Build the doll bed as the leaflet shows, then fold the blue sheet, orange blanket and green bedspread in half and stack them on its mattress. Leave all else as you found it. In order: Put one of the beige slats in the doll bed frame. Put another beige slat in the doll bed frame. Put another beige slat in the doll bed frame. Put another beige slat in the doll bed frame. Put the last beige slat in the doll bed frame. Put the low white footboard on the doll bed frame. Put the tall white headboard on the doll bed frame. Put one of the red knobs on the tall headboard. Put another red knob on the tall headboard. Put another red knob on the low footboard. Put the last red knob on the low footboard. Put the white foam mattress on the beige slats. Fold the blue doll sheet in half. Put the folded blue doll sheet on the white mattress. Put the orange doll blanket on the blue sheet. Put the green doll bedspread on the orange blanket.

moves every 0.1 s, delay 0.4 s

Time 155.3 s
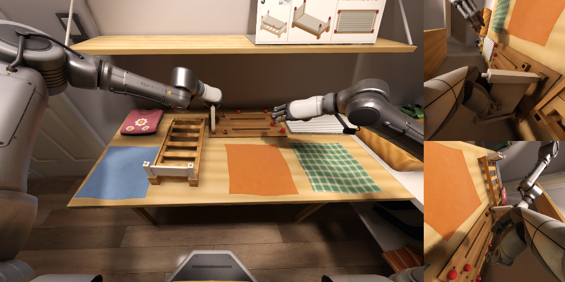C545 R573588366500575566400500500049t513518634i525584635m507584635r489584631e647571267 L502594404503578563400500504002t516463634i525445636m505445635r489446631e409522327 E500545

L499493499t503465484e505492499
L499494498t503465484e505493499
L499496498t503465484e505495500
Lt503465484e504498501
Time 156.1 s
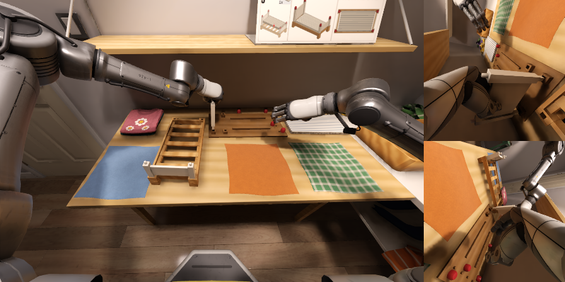C545 R573588366500575566400500500049t513518634i525584635m507584635r489584631e647571267 L502590404503578563400500504002t516464634i525445636m505445635r489446631e410516326 E500545

L499497498500495501500t502465484
L500496498500491500500t502465484
L499494498500488500500t502465484
L498493498500486500500t502465484
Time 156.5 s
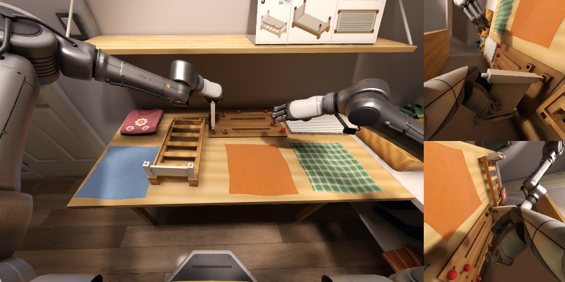C545 R573588366500575566400500500049t513518634i525584635m507584635r489584631e647571267 L502590404501578563400499503002t516464634i525445636m505445635r489446631e410517326 E500545

L498492498500485500500t502465484
L497493498501485500500t502465484
L495493498501485500500t502465484
L493494498500485501500t502465484
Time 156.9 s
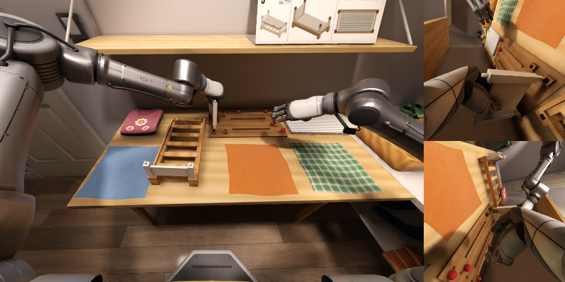C545 R573588366500575566400500500049t513518634i525584635m507584635r489584631e647571267 L501588404490578561401499486002t516464634i525445636m505446635r489446631e409521327 E500545

L491494498500484501500t502465484
L489495498500484500500t502465484e507496501
L489495498500485500500t502465484e508495501
L488495498500485500500t502465484e508495501
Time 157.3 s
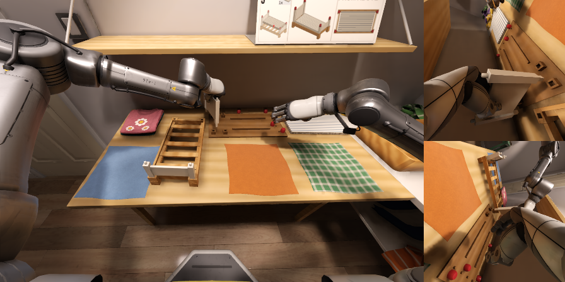C545 R573588366500575566400500500049t513518634i525584635m507584635r489584631e647571267 L499586404476578558407498464002t516464634i525445636m505446635r489446631e410522328 E500545

L488495498500484500500t502465484
L487497498500484501500t502465484
L486497498500485501500t502465484
L485498499500485500500t502465484i494523489
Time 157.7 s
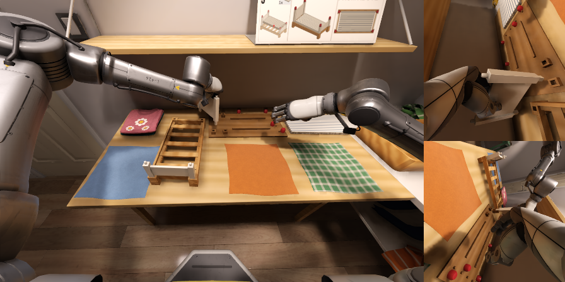C545 R573588366500575566400500500049t513518634i525584635m507584635r489584631e647571267 L493584403463578550418499442002t516464634i525445636m505445635r489446631e413520328 E500545

L484498499501484500500t502465484
L484499499500484500500t502465484
L484499499500485500500t502465484
L484499500500485501500t501465484
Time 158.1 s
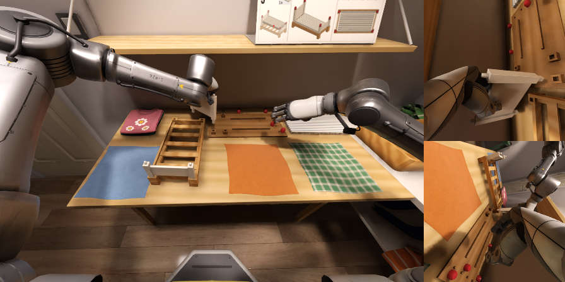C545 R573588366500575566400500500049t513518634i525584635m507584635r489584631e647571267 L487583403452578540434498425002t516464634i525445636m505445635r489446631e415519328 E500545

L483499500500484501500t501465484e511498502
L483500500500484500500t501465484
L483500500500485500500t501464484
L484501500500486500500t501465484m501509496
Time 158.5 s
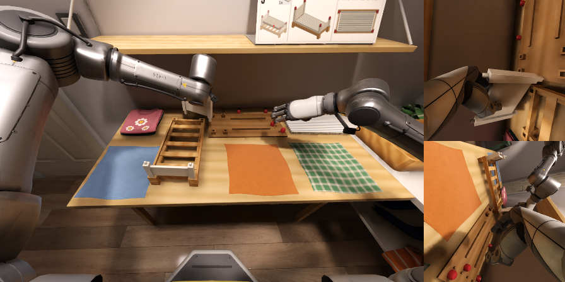C545 R573588366500575566400500500049t513518634i525584635m507584635r489584631e647571267 L480583402444578527454498411002t516464634i524446636m505446635r489446631e418519329 E500545

L484501501500486500500t501465484
L487501500500489501500t501465484m500508496
L491500500500492501500t501464484m499506497
L495499499t501464484i495522489r500505497
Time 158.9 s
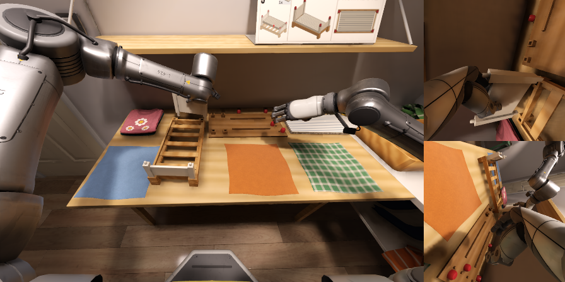C545 R573588366500575566400500500049t513518634i525584635m507584635r489584631e647571267 L472584402440578514476498403002t516464634i524446636m506446635r489446631e420518329 E500545

L497499499501498500500t501465484m499507496
Lt501465484
L499499499500500500500t501465484
Lt501465484r500504498
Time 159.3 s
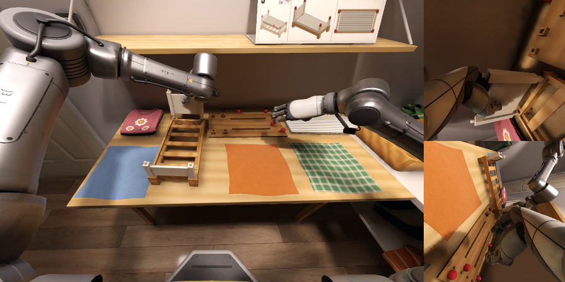C545 R573588366500575566400500500049t513518634i525584635m507584635r489584631e647571267 L468584402438578506488498401002t516464634i525446636m507445635r489446631e422519330 E500545

Lt501465484
Lt501465484
L499499499t501465484
L499500500t501465484
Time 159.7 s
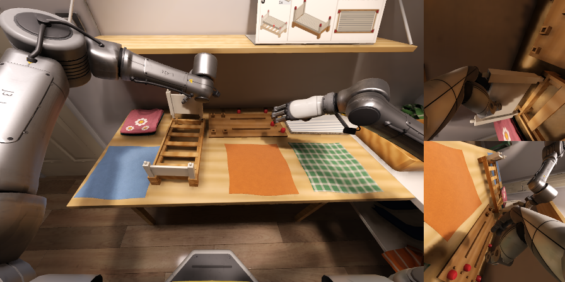C545 R573588366500575566400500500049t513518634i525584635m507584635r489584631e647571267 L468585402438578505489498401002t516464634i525445636m507445635r489446631e422520330 E500545

L499501500t501465484
L499501499t501465484
L499500499t501465484
L499500500t501465484
Lt500465484
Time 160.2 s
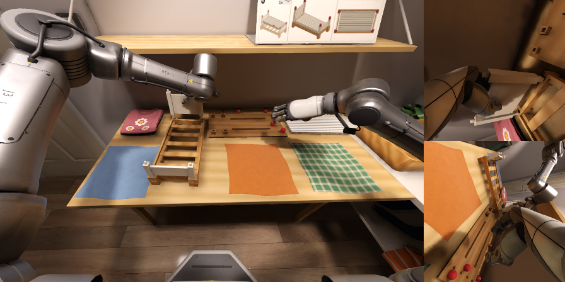C545 R573588366500575566400500500049t513518634i525584635m507584635r489584631e647571267 L468585403438578505489498401002t516463634i525445636m507445635r489446631e422520330 E500545

L499500499t500465484
Lt500465484
Lt500465484
Lt500465484
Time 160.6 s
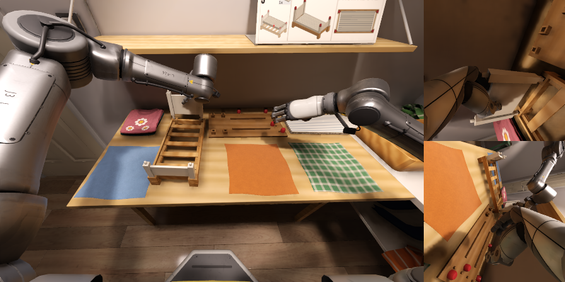C545 R573588366500575566400500500049t513518634i525584635m507584635r489584631e647571267 L468586403438578505489498401002t516463634i525445636m507445635r489446631e422520330 E500545

Lt500465484m499508496
Lt500465484
Lt500465484
L499499499500500499500t500465484
Lt500465484
Lt500465484
L500498498t500465484
Lt500465484
Lt500465484
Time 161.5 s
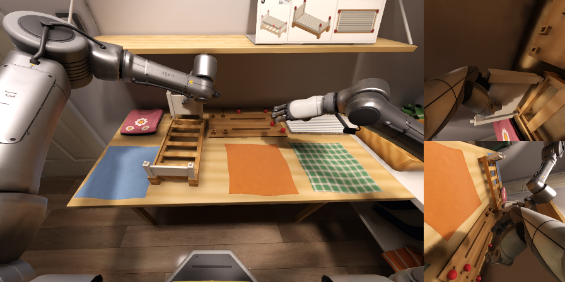C545 R573588366500575566400500500049t513518634i525584635m507584635r489584631e647571267 L468586403438578505489498401002t516463634i525445636m507445635r489446631e422521330 E500545

L499499499500500499500t500465484
Lt500465484
Lt500465484
Lt500465484
Lt500465484
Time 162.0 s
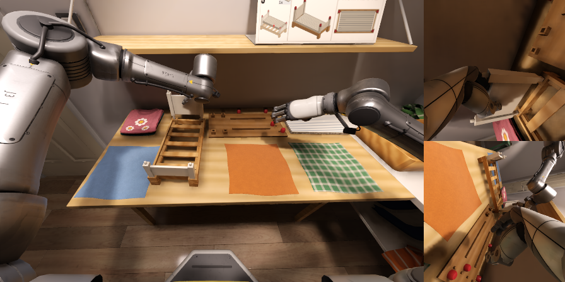C545 R573588366500575566400500500049t513518634i525584635m507584635r489584631e647571267 L468586403438579505489498401002t516463634i525445636m507445635r489446631e421520330 E500545

Lt500465484
L499499499t500465484
L499500499t500465484
Lt500465484
L499501499t500465484m499508495
L499501499t500465484
L499501499t500465484
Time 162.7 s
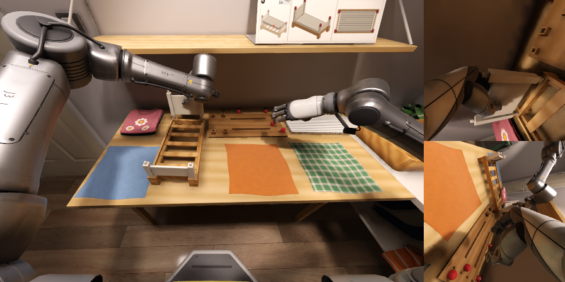C545 R573588366500575566400500500049t513518634i525584635m507584635r489584631e647571267 L468586403439579505489498401002t516463634i525445636m507445635r489446631e421521330 E500545

L499502499t500465484m499508496
L499504499t500465484
L499504499t500465484e504503502
L499504498t500465484e504500501
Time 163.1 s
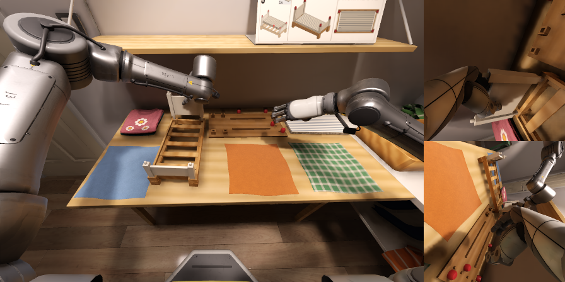C545 R573588366500575566400500500049t513518634i525584635m507584635r489584631e647571267 L468587403439579505489498401002t516463634i525445636m507445635r489446631e421521330 E500545

L500504498t500465484e504503502
L500504499t500465484
L499504499t500465484
L499504499t500465484
